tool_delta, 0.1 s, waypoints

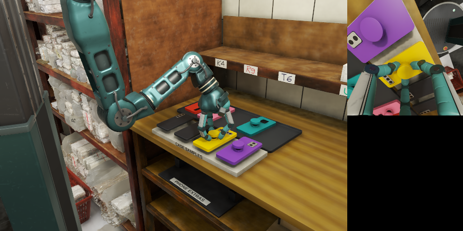R 104 473 850, 0 100 -1, -93 1 37, 26, tips 0 -21 151, 19 11 151, -18 11 151. Base. Camera 529, -2 42 91, 100 6 0

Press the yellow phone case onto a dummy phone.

R500501506499500501485t500522488i473485482m527484482 B501500500
